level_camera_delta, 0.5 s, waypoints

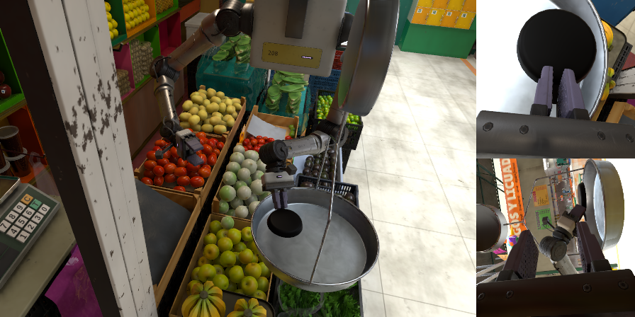R -104 679 929, 60 0 -80, 0 100 0, 50. L 175 746 772, 15 64 -75, -98 0 -19, 11. Base. Camera 1911, 3 59 80, 100 -5 0

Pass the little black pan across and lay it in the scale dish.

R501500500500500500500 L530585486500494500490
